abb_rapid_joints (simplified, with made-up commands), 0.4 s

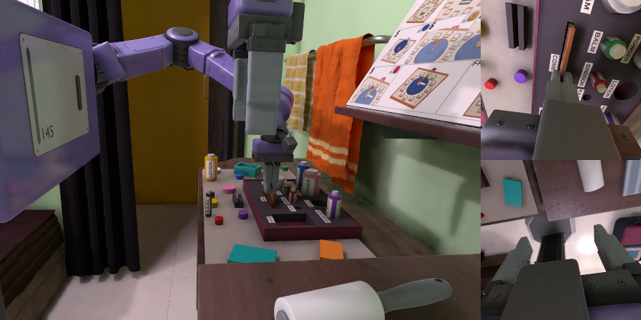R joints 151 46 54 119 -19 -101 89, 390 -167 297, 0 0 -100, 0 -100 0, 94. L joints 116 41 48 100 85 76 -65, 515 215 76, 0 0 -100, 100 -1 0, 5. Torso joints 682. Base. Camera 331 -499 333, 14 96 -25, 99 -14 4
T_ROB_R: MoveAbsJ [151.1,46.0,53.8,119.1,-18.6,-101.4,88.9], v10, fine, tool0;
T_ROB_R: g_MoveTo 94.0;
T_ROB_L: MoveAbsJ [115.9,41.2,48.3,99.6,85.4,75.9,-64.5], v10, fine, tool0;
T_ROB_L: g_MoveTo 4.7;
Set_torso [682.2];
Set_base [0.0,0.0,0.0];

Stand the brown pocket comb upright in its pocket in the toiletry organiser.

T_ROB_L: MoveAbsJ [114.6,41.0,48.2,99.3,85.0,74.7,-63.8], v30, fine, tool0;
T_ROB_L: g_MoveTo 0.0;
